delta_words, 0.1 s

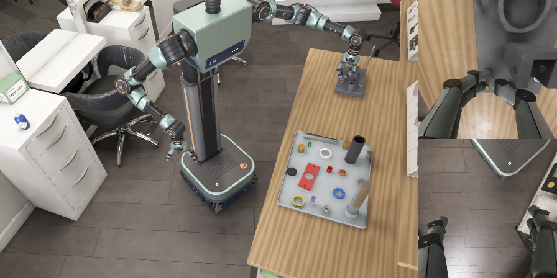R -227 1382 1029, 0 100 0, 100 0 -4, 126, tips 0 -75 146, 12 74 147, -12 74 147. L 672 1207 1431, -6 100 -2, 90 5 -43, 0, tips 0 8 145, 12 -3 145, -12 -8 147. Base. Camera 2129, -5 77 64, 100 6 0

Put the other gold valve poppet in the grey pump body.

R right 0t500500500i500500500m500500500 L down 6 tipaway 0 open 1t500496498i500502499m500505498
